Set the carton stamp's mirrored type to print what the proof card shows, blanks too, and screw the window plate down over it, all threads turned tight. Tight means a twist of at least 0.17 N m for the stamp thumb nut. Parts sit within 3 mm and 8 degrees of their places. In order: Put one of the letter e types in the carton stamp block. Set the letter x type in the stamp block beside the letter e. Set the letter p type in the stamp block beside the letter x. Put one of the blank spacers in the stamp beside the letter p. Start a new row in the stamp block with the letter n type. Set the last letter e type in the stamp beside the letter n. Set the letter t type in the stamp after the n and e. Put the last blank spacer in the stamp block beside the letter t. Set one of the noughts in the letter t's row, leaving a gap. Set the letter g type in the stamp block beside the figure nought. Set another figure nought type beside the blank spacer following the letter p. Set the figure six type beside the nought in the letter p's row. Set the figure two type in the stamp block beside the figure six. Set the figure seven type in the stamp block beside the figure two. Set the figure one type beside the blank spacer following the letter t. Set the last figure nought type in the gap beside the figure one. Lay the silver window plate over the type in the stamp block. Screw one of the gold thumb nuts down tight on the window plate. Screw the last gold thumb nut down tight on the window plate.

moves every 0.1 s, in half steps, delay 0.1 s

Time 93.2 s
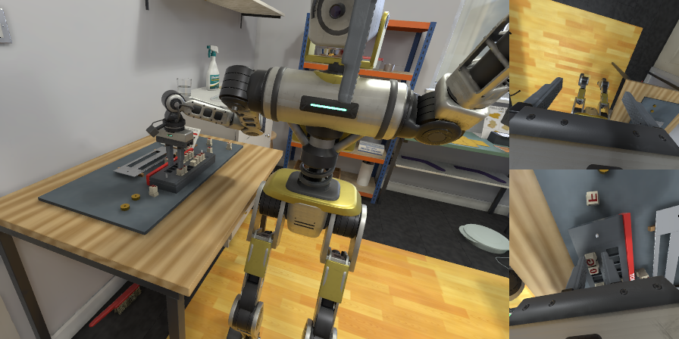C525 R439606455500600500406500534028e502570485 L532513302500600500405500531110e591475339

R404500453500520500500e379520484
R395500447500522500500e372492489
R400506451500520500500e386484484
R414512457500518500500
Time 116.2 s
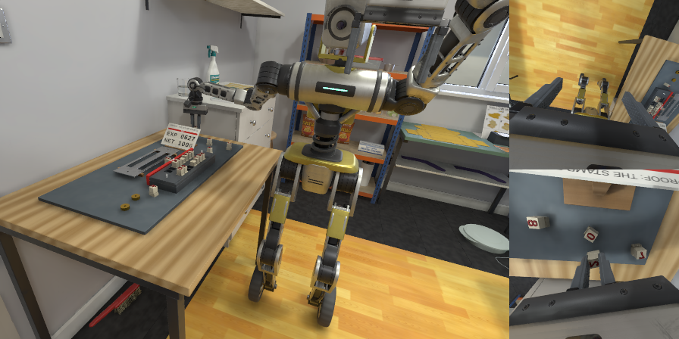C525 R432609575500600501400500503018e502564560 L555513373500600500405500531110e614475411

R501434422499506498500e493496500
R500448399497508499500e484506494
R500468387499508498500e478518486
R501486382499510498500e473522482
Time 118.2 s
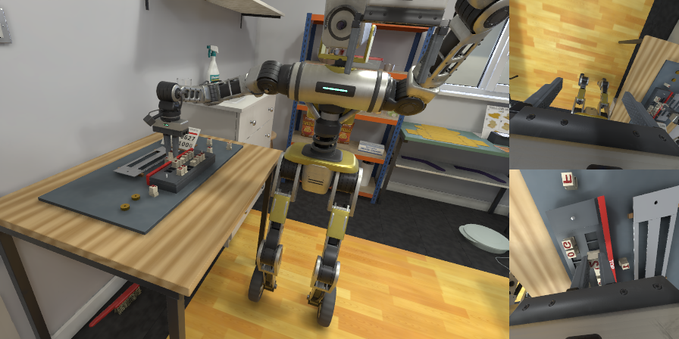C525 R433602466500600500405500531018e457558534 L555513373500600500405500531110e614475411

hold
hold
R500504500
R500508500
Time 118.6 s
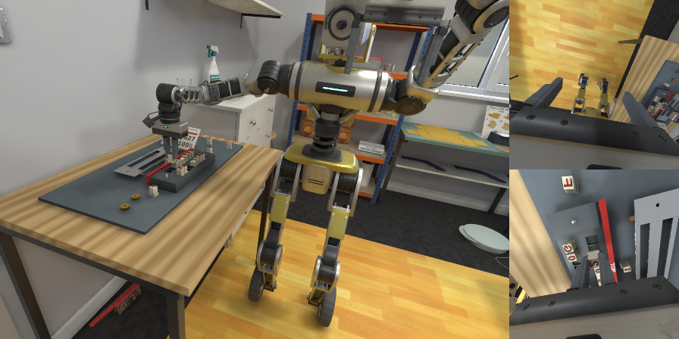C525 R433602466500600500405500531018e457558533 L555513373500600500405500531110e614475411

R500510500500498500500
R500512500
R499512498
R499510498
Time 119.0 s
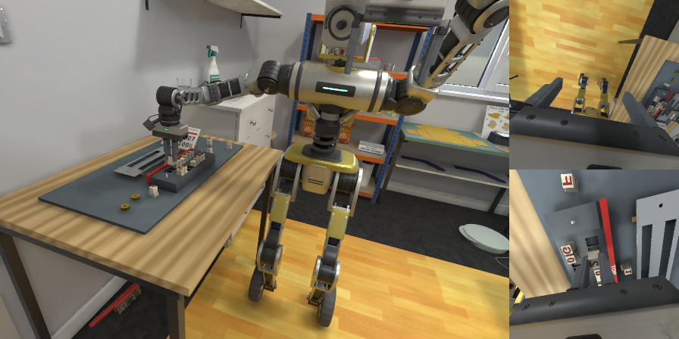C525 R433604466500600500405500530018e457558533 L555513373500600500405500531110e614475411

R499510498
R500512500
R500512500
R500510500
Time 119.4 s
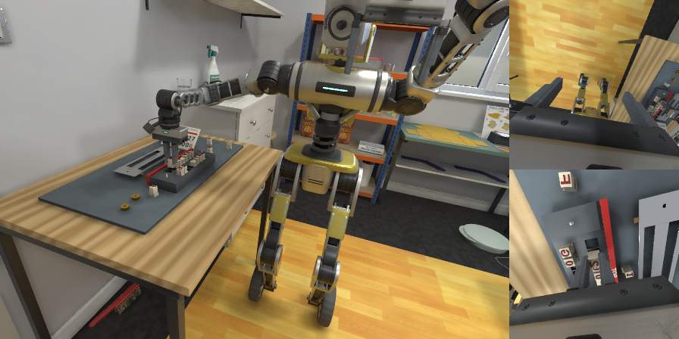C525 R432607466500600500405500530018e457558533 L555513373500600500405500531110e614475411

R500510500
R501512502
R500512500
R500510500
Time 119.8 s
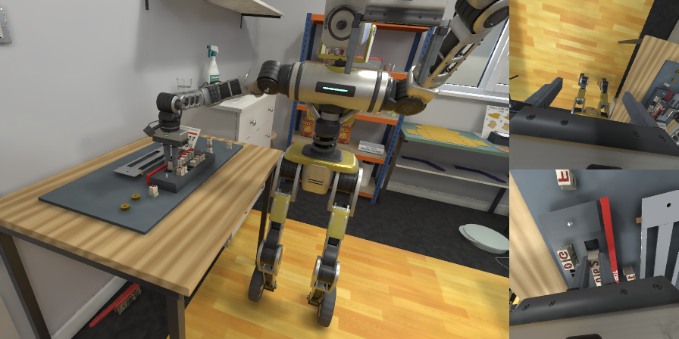C525 R433610466500600500405500530018e457558533 L555513373500600500405500531110e614475411

R500510500
R500510500
hold
hold
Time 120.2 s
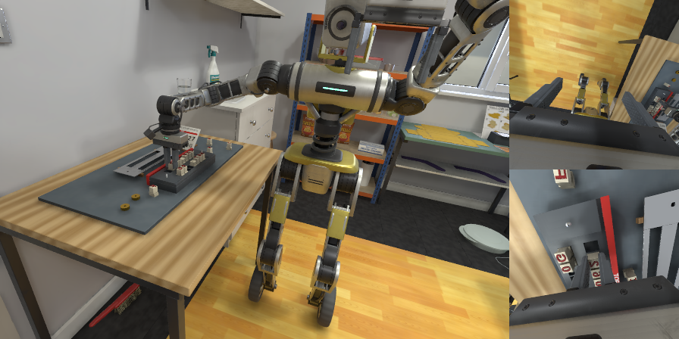C525 R433612466500600500405500530018e457559534 L555513373500600500405500531110e614475411

R500502500500498500510
R500502500500498500509
R500498500
R500484500
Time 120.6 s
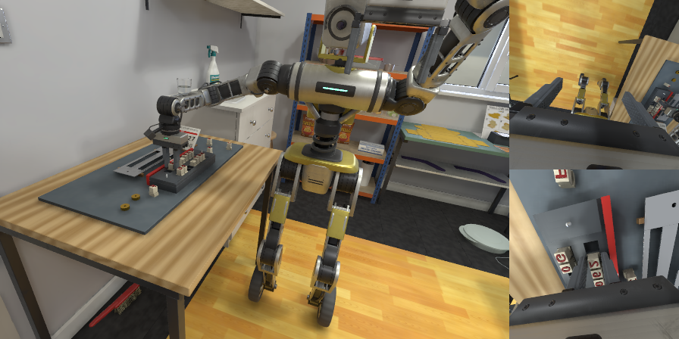C525 R433612466500600500405500530027e457559534 L555513373500600500405500531110e614475411

R498470501500502500500
R497450517500506500500
R492436539500512500504
R488446568502522499500
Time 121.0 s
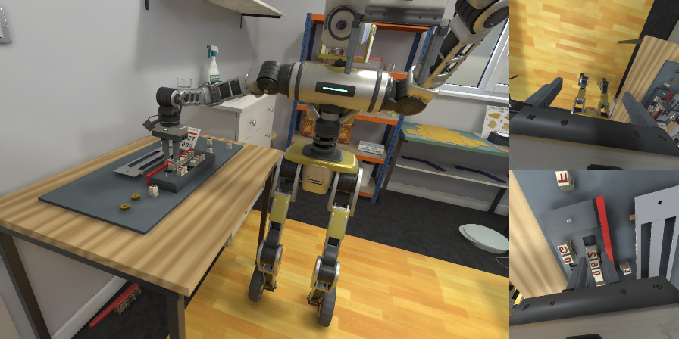C525 R432603468500600499406500533027e458559534 L555513373500600500405500531110e614475411

R481466594502532499500
R477484614500538500500
R475496625501542502500
R474502630503544501500
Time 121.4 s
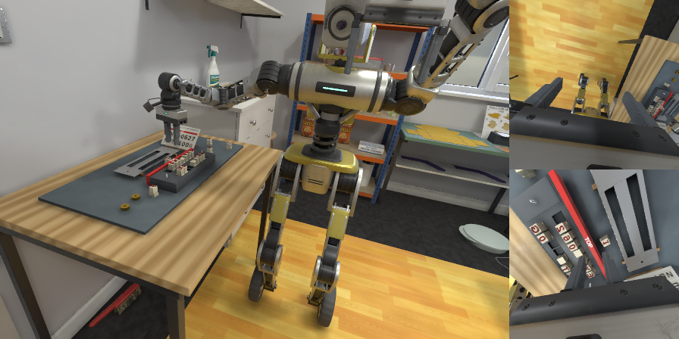C525 R428597489500600499416500555031e468563543 L555513373500600500405500531110e614475411

R474502630502544499500
R474502630502542499500
R474502630502542499500
R475502629503544501500
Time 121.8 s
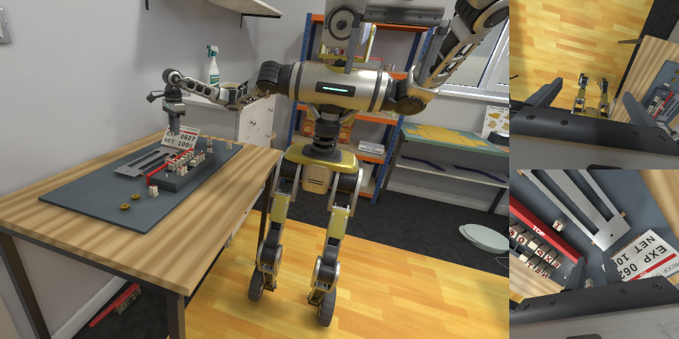C525 R422597517500600499438501579031e480565551 L555513373500600500405500531110e614475411

R474502630503544501500
R474500630501542502500
R474502630501542502500
R474512630503544501500
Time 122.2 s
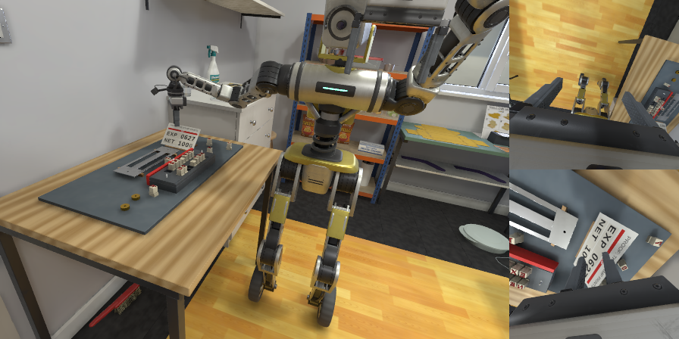C525 R417597542500600499463501593031e485562555 L555513373500600500405500531110e614475411

R473526629503544501500
R476542619501538502500
R479554605501534502500e462500479
R485552579503526501500e461510473
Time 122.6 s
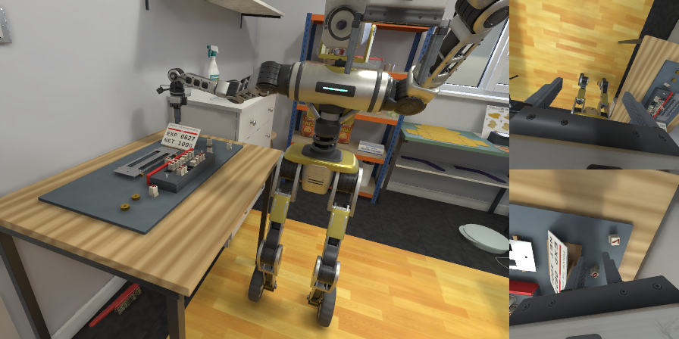C525 R411603572500600499496501600031e482557556 L555513373500600500405500531110e614475411

R490542547503516501500
R495524525503508501500
R498508511
hold
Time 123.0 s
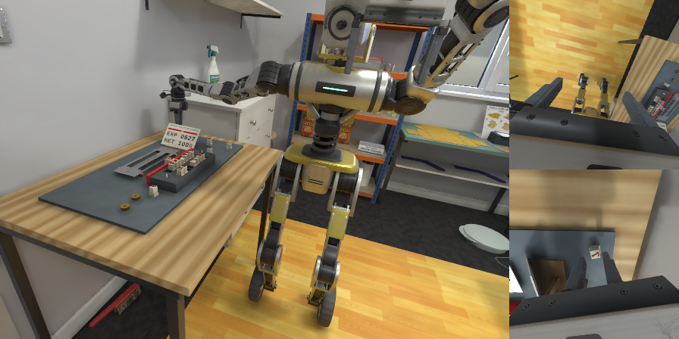C525 R409610581500600499507501600031e475558552 L555513373500600500405500531110e614475411

hold
R500520500500502500500
R501538502500504500500
R500536500
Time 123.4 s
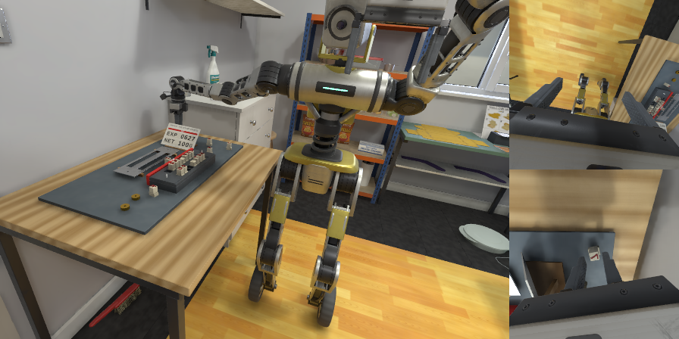C525 R409613581500600500508500600031e475558551 L555513373500600500405500531110e614475411

R500526500
R500514500
R498506501500500500483
hold
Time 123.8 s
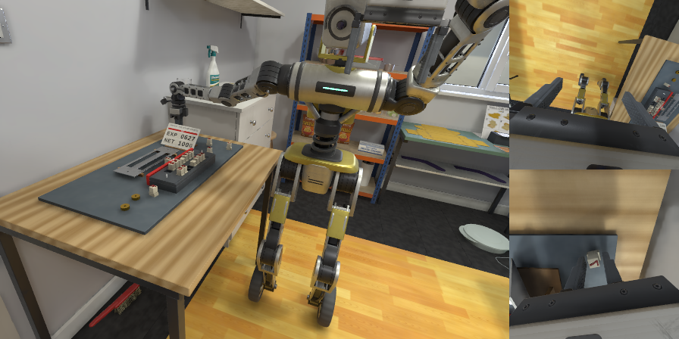C525 R409618581500600500509500600026e474560550 L555513373500600500405500531110e614475411

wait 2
R500498500
R500488500
R502472499
R501448494
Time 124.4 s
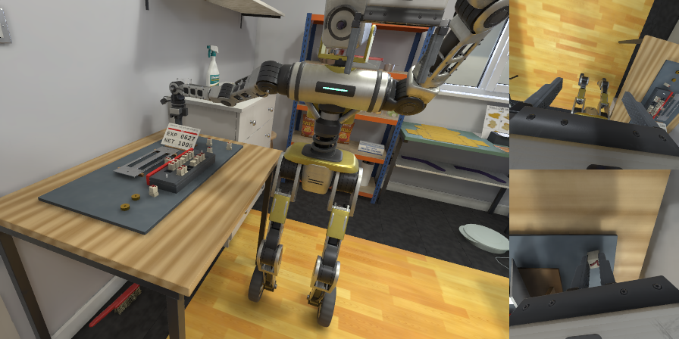C525 R409618581500600500509500600018e474559550 L555513373500600500405500531110e614475411

R503428486500496500500
R506420462500488500500e522496514
R513422436500480500500
R517436407500470500500
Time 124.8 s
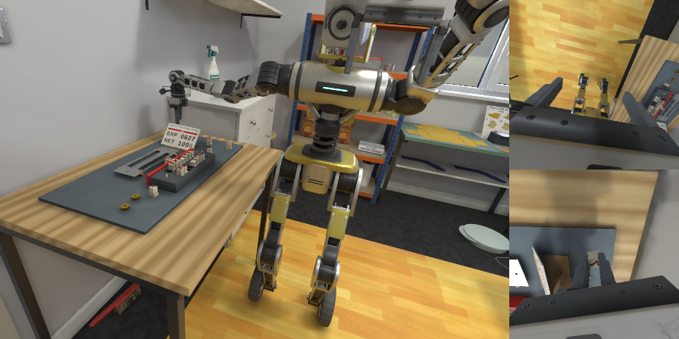C525 R410603577500600500505500600018e478557554 L555513373500600500405500531110e614475411

R520456386499464498500
R522478375498460497500e512528492
R523494372498458497500e503530486
R522502370499458498500e497526485
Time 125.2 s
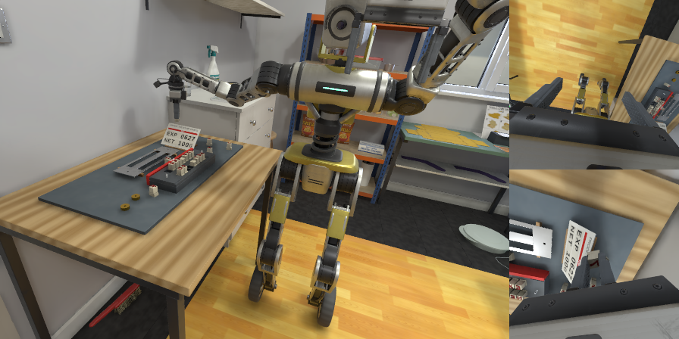C525 R414592554499600501479499598018e483561554 L555513373500600500405500531110e614475411

R522502370499460498500e491522482
R522500370497460499500e483508485
R521500369497458499500e472488490
R522502370499458498500e464488485
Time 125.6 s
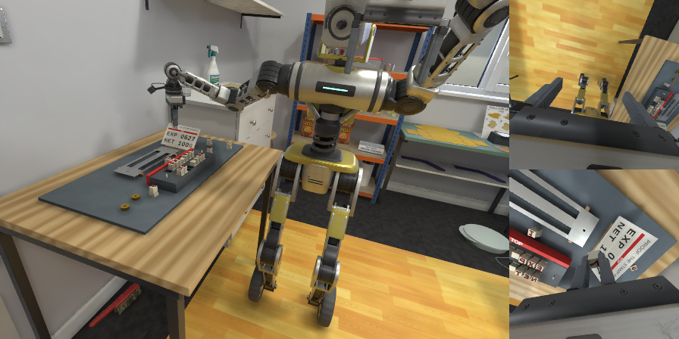C525 R419592526500600501451499587018e481565551 L555513373500600500405500531110e614475411

R524502369499458498500
R521500369497458499500
R521500369497458499500
R522502370497460499500
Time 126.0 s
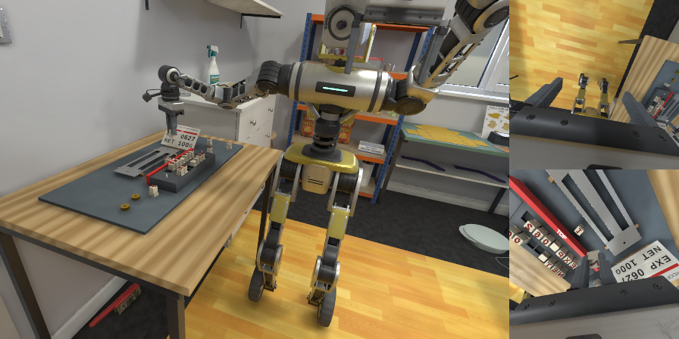C525 R424593502500600501429499570018e471563546 L555513373500600500405500531110e614475411

R521508373497460499500
R520524381497462499500
R516540398497468499500
R510542428498478501500
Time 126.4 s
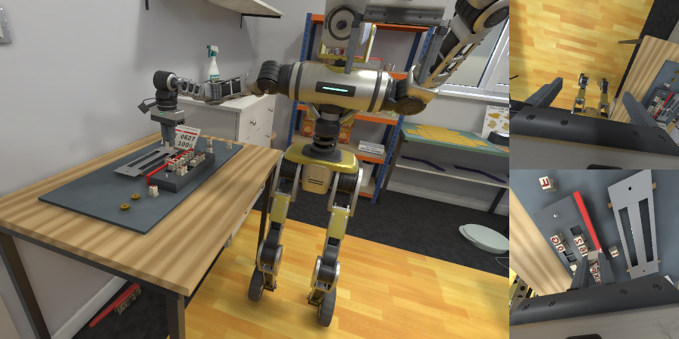C525 R429595471500600501409500542018e458557535 L555513373500600500405500531110e614475411

R507534457498486501500
R503520479
hold
hold
